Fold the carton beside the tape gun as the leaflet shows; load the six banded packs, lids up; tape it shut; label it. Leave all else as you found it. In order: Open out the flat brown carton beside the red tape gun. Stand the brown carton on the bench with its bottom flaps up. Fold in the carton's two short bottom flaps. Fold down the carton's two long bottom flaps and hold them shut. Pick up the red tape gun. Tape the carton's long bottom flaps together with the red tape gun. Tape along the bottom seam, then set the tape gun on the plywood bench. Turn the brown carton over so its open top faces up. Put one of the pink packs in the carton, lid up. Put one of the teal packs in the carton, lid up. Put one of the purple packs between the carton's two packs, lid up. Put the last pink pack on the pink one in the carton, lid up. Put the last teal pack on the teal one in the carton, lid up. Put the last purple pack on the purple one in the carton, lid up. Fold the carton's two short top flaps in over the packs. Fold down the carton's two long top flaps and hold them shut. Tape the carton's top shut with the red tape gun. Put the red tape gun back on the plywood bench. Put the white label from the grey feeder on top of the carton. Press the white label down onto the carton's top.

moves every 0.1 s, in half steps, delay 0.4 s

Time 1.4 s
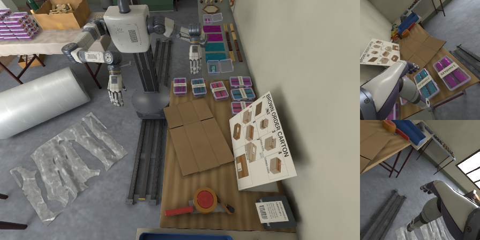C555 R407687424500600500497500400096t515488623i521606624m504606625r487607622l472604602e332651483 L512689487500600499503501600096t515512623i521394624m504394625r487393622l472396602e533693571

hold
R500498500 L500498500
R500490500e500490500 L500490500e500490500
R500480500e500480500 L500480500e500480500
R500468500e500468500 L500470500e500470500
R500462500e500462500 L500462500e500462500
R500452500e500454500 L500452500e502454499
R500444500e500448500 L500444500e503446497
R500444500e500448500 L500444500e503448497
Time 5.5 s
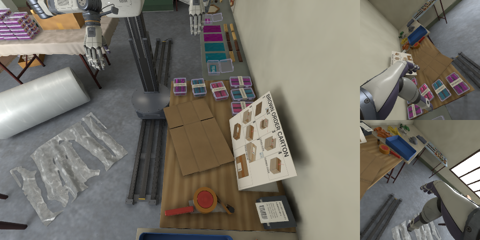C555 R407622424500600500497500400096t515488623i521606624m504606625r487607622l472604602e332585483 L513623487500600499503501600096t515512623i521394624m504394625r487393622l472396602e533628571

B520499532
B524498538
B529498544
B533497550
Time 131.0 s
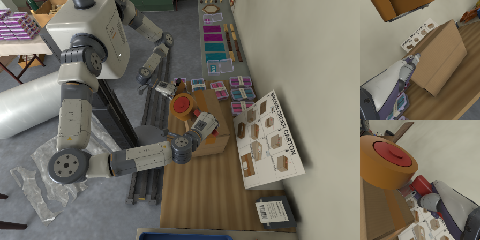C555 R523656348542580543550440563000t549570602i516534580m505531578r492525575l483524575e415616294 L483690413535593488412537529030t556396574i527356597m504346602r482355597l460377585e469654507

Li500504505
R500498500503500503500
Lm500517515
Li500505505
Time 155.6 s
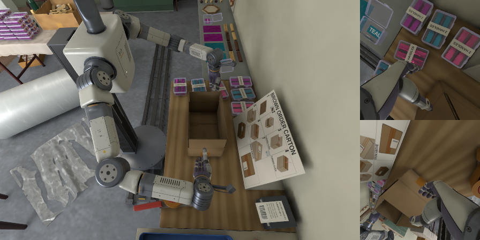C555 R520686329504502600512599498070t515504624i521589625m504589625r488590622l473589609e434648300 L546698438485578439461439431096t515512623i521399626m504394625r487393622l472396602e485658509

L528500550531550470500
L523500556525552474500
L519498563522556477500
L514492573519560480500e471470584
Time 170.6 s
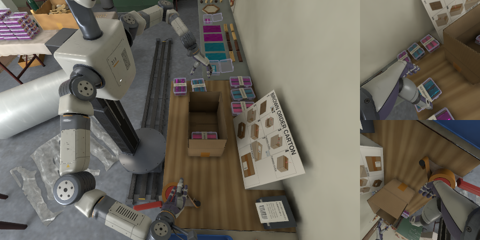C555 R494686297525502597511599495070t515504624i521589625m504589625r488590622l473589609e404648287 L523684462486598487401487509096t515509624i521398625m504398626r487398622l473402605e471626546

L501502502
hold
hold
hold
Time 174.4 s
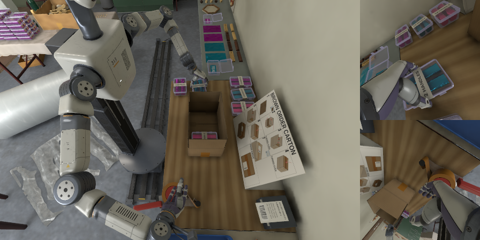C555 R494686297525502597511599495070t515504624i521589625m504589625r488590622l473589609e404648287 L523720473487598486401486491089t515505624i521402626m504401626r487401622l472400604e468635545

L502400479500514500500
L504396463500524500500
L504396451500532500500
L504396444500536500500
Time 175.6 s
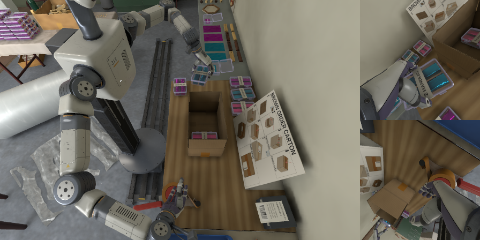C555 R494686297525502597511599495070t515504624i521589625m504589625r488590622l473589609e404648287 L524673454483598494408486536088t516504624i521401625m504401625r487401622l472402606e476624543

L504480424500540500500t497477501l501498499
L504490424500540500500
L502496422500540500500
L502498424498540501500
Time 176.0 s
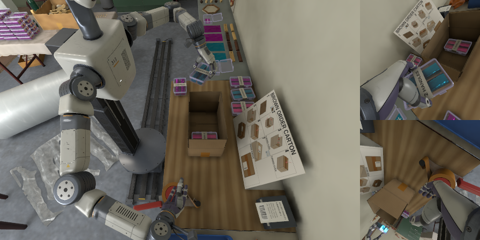C555 R494686297525502597511599495070t515504624i521589625m504589625r488590622l473589609e404648287 L525663441482598499421486560088t516504624i521401625m504401625r487401622l472401605e486624534

L502498422498540501500t500478501r501504501
L502496424500540500500e542500431
L502496424499540498500
L502496424500540500500
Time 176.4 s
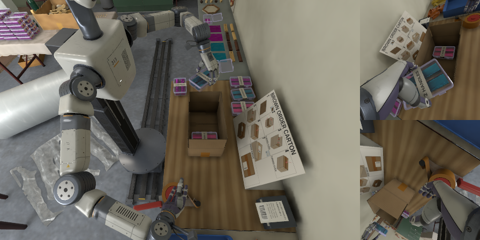C555 R494686297525502597511599495070t515504624i521589625m504589625r488590622l473589609e404648287 L525661426482598504440486579088t514504624i521401625m504400625r487401622l473399604e496627522

L502498422498540501500t501478502i499513502m500507501r500503500
L504496422500542500500
L504496422499540498500
L502496422499540498500
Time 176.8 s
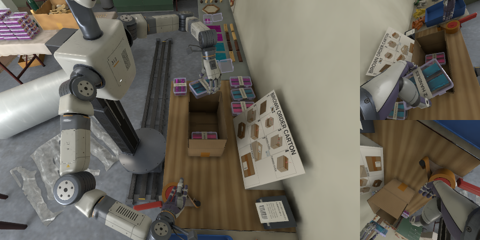C555 R494686297525502597511599495070t515504624i521589625m504589625r488590622l473589609e404648287 L526661412484598508463486592088t515504624i521401625m504400625r488400622l473399604e504627508

L500498423498540501500
L500496437498534501500
L500498466
Lr500504501l500501501
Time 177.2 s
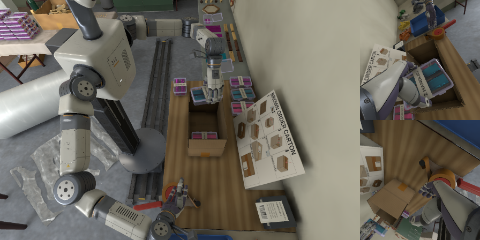C555 R494686297525502597511599495070t515504624i521589625m504589625r488590622l473589609e404648287 L526660397487598513489486598088t515504624i521401625m504400626r488400622l473399604e509628491

hold
hold
L500498500500500500500l500499500
hold
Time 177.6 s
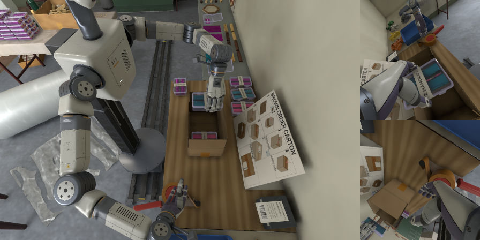C555 R494686297525502597511599495070t515504624i521589625m504589625r488590622l473589609e404648287 L527660388488598514504486599088t515504624i521401625m504400626r488400622l473399604e511628482

L501524502
L500568508m500507500l500501501e493528512
L500610513e488548516
L500622515e486554515
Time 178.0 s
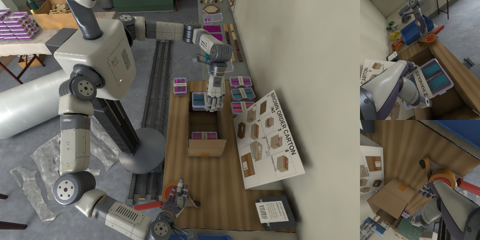C555 R494686297525502597511599495070t515504624i521589625m504589625r488590622l473589609e404648287 L527660389488598514504486599088t516504624i521401625m504400626r487401622l472400604e511628482

L500626513l500499500e483558512
L500624513
L499622511
L500616513l500501501
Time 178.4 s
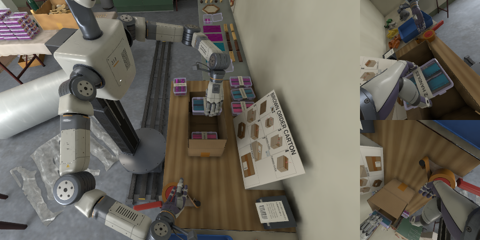C555 R494686297525502597511599495070t515504624i521589625m504589625r488590622l473589609e404648287 L527677391488598514504486599088t516504624i521401625m504401626r487401622l472400605e509635484

L499606511
L498596509
L500580506i500514502l500499500
L499560502e491520492
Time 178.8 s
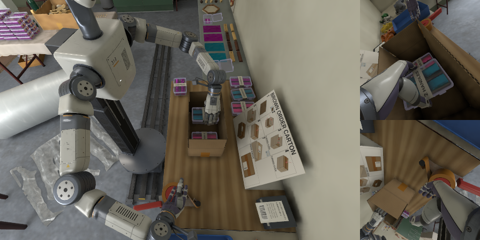C555 R494686297525502597511599495070t515504624i521589625m504589625r488590622l473589609e404648287 L527700393488598514504486599088t516504624i521401625m504401626r487401622l472400605e505646485

L501536502
Li500513502l500502501
hold
hold
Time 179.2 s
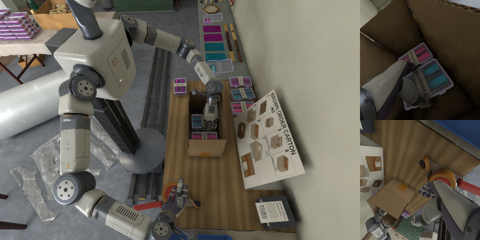C555 R494686297525502597511599495070t515504624i521589625m504589625r488590622l473589609e404648287 L527717394488598514504486599088t516504624i521401625m504401626r487401622l472400605e501653484

L500502500
Lt499483502i500510502m500505501r500502500l499501500
Lt499494501i500503501m500502500r500501500
Lt500501500i500499500m500499500r500499500l500499499
Lt500502500i500496500m500496500r500497500l500498499
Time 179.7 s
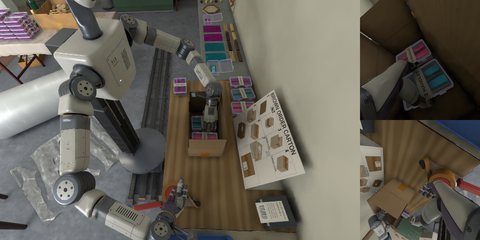C555 R494686297525502597511599495070t515504624i521589625m504589625r488590622l473589609e404648287 L527718394489598514504487599088t516505624i521401625m504401625r487401622l473401605e501653484

Lt500502500m500496500r500496500
Lr500498500
L500500500502500501500l500496498
L501492496515500500500m500498499l500497498
L501486489525500499500
L501480481530500497500m500501500
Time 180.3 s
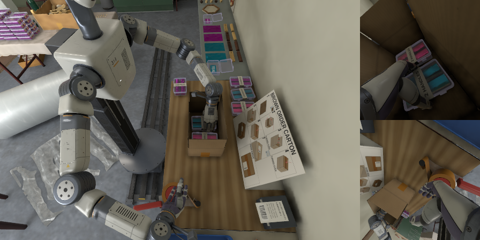C555 R494686297525502597511599495070t515504624i521589625m504589625r488590622l473589609e404648287 L527718394489598514504487599096t516509624i521397625m503398626r487399622l473401605e501654484

L499482477527500498500m500501500
L498486471518500499500
L498494465
L499498461
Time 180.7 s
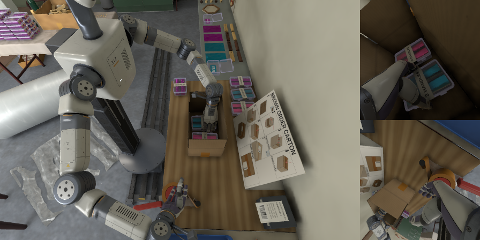C555 R494686297525502597511599495070t515504624i521589625m504589625r488590622l473589609e404648287 L527717393489596524504476597096t516509624i521397625m503396625r487398622l473398603e504650477

L498500465502500501500
L501496504513500500500m500499500
L503492545523500499500
L505490572527500498500t499501500
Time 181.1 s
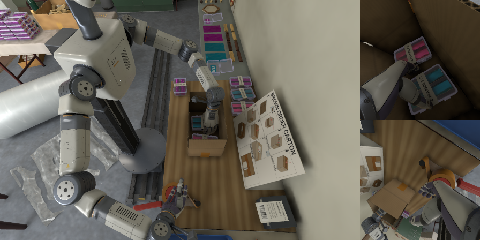C555 R494686297525502597511599495070t515504624i521589625m504589625r488590622l473589609e404648287 L526715388489593534503466594096t517509624i521397625m503398625r487398622l473398603e504648468

L503490572527502498500t499500500l499500501e512476526
L501492560525500499500r500499500
L502494549521500500500l500501501
L502496541519500501500
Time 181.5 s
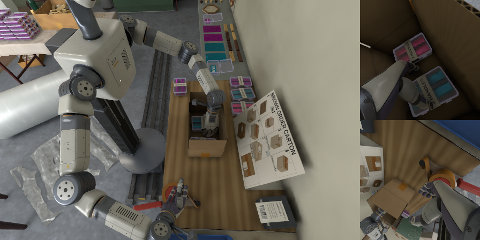C555 R494686297525502597511599495070t515504624i521589625m504589625r488590622l473589609e404648287 L527714391489590543503457590096t517509624i521397625m504398625r487398622l473398603e505646467

L503492537516500499500
L501470510504500499500
L499446484490500501500
L497430461482500501500
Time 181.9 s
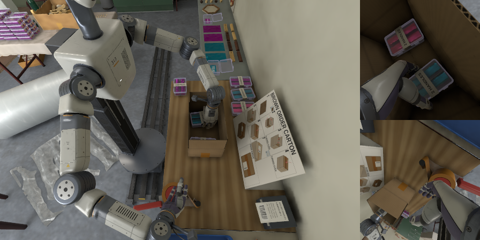C555 R494686297525502597511599495070t515504624i521589625m504589625r488590622l473589609e404648287 L527712402490583555503445584096t516509624i521397625m504398625r487397622l472399604e507643470

L497432461482500501500
L500454471487500500500l499500500
L500480487
hold
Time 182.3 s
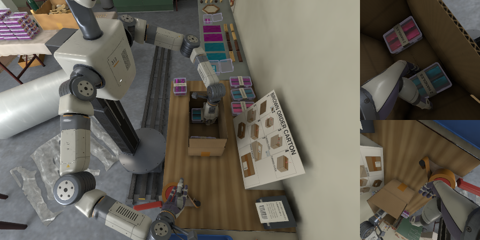C555 R494686297525502597511599495070t515504624i521589625m504589625r488590622l473589609e404648287 L527705404490582556503444583096t516509624i521397625m504397625r487397622l473398604e508639472

hold
L499454498497506503500e507474504
L500406494495512506500e513452500
L500374494495518506500
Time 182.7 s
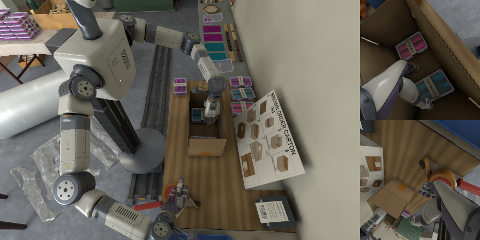C555 R494686297525502597511599495070t515504624i521589625m504589625r488590622l473589609e404648287 L527698399490586550503450586096t516509624i521397625m504397625r487397622l472399604e509638472

L494384500495520506500
L489402514493524506500
L484422530494526508500
L475450549493530511500
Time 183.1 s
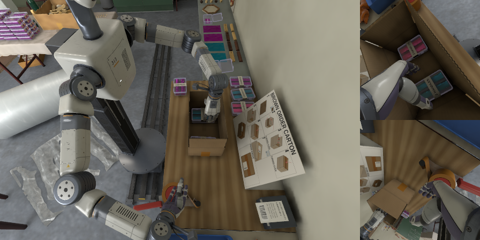C555 R494686297525502597511599495070t515504624i521589625m504589625r488590622l473589609e404648287 L527690398491587549507451587096t516509624i521397625m504398625r487397622l472398604e510633473

L469470564491534511500
L465490577491538511500
L462496582489540512500e487508581
L459500587489540514500
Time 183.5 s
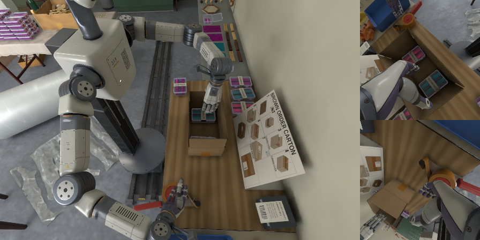C555 R494686297525502597511599495070t515504624i521589625m504589625r488590622l473589609e404648287 L525669401495588547525456586096t516509624i521397625m504398625r487397622l472398604e511625477

L459498587489540514500
L459500587491540511500
L461500585491540511500
L461500585489540514500
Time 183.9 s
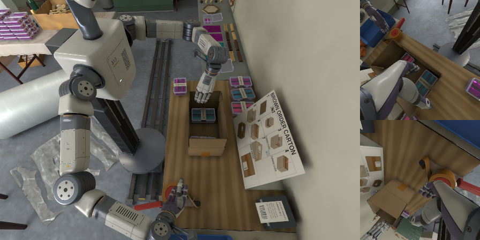C555 R494686297525502597511599495070t515504624i521589625m504589625r488590622l473589609e404648287 L519667414500591542546463581096t516509624i521397625m504398625r487397622l472398604e510627488

L461500585489540514500
L459502587489540514500
L461506585491540511500
L463516584491538511500
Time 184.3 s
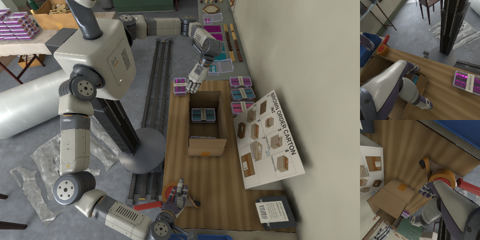C555 R494686297525502597511599495070t515504624i521589625m504589625r488590622l473589609e404648287 L511666430504594535569472567096t516509624i521397625m504398625r487397622l472398604e505629504

L463530580491538511500
L465548577491536511500
L466564575491536511500e453508554
L468580574493534511500
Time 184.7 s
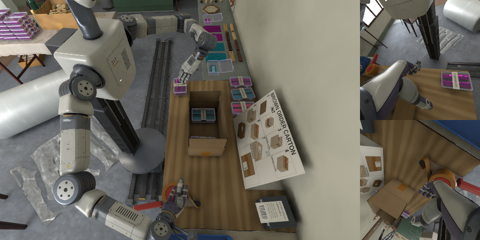C555 R494686297525502597511599495070t515504624i521589625m504589625r488590622l473589609e404648287 L504667446504596526586483548096t516509624i521397625m504398625r487397622l472398604e498631517

L469592572493532511500
L469600570493532511500
L471594563492530509500
L482564543493522506500
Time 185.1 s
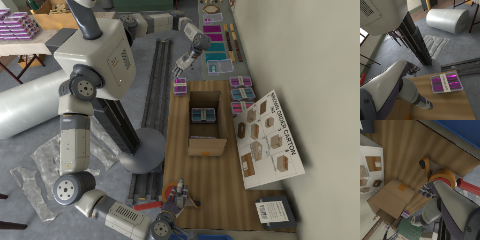C555 R494686297525502597511599495070t515504624i521589625m504589625r488590622l473589609e404648287 L497675461503598519596492526096t516509624i521397625m504398625r487397622l472398604e489633529

hold
hold
L499498498
hold
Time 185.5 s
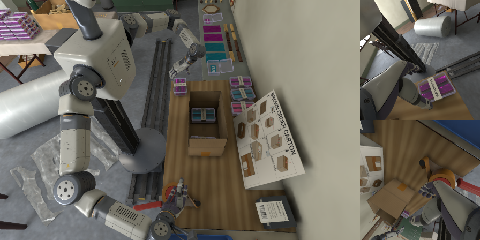C555 R494686297525502597511599495070t515504624i521589625m504589625r488590622l473589609e404648287 L491694474500599513600499505096t516509624i521398625m504398625r487397622l472398604e480636536

L501520496t500504499i500497499m500496500r500496500l500497498
L503558489500502500500
L502584487500504500500
L502584491l501500500
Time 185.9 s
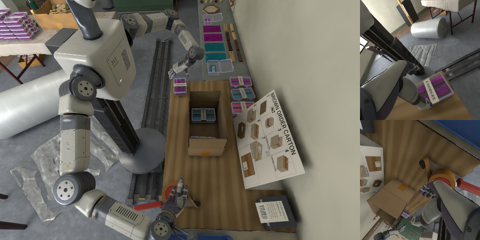C555 R494686297525502597511599495070t515504624i521589625m504589625r488590622l473589609e404648287 L490697477500599512600500501096t516509624i521398625m504398625r487397622l472398604e479636538

L501568498l500499500
L500556500
L498540501e502510493
L500522500l500501500
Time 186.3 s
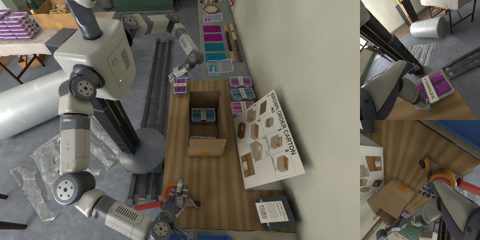C555 R494686297525502597511599495070t515504624i521589625m504589625r488590622l473589609e404648287 L490708475500599512600500499096t516513623i521395624m503394625r487393622l472396602e480642534

hold
hold
hold
hold
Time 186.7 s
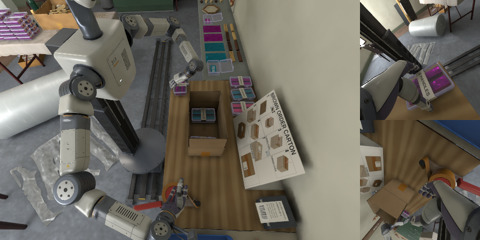C555 R494686297525502597511599495070t515504624i521589625m504589625r488590622l473589609e404648287 L490718475500599512600500499096t516513623i521395624m503394625r487393622l472395602e480645532

hold
Lt499488502i500511501m501512500r500512500l500505503
hold
Lt500485501i500513500m500511500r500510499
Lt500497501i500500501m500499500l500502501
Lt500489502i500502501m500499500r501500500
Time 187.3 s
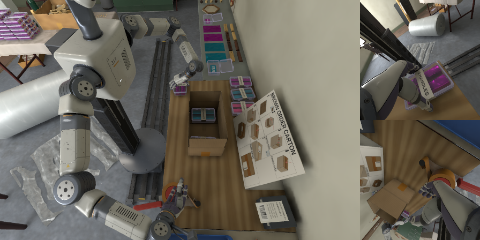C555 R494686297525502597511599495070t515504624i521589625m504589625r488590622l473589609e404648287 L490718475500599512600500499096t516513623i521395624m503394625r487393622l473399604e481645532

Lt500481503i500507502m500502500r500502501
Lt500478502i500511501m500504500
Lm500506500l500501500
Lt500481501
